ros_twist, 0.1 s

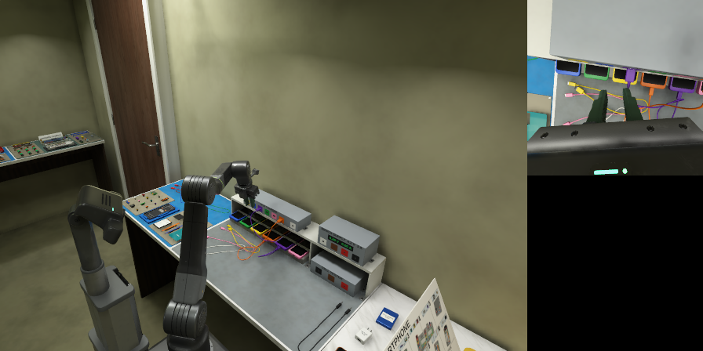R 628 279 197, 29 7 -96, 22 -97 0, 24. Base. Camera -330 -733 1013, 65 63 -43, 70 -72 1

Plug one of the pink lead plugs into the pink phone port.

twist: {linear: {x: -0.039, y: 0.107, z: -0.015}, angular: {x: -0.07, y: 0.10, z: 1.03}}
gripper: {position: 0.024}
cmd_vel: {linear: {x: 0.000, y: 0.000}, angular: {z: 0.00}}
